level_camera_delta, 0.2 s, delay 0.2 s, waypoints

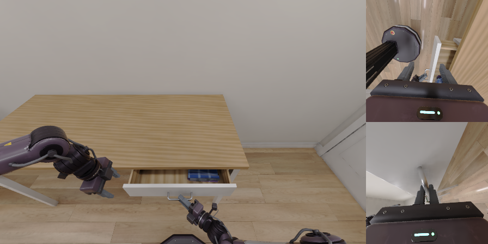R -10 764 214, -73 18 66, 0 97 -26, 10. L -273 556 204, 21 98 0, -2 0 100, 66. Base. Head 0 45. Camera 1483, 0 71 71, 100 0 0

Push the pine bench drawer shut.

R500501551500501500491 L500500500500500501500 B499501500 E500500
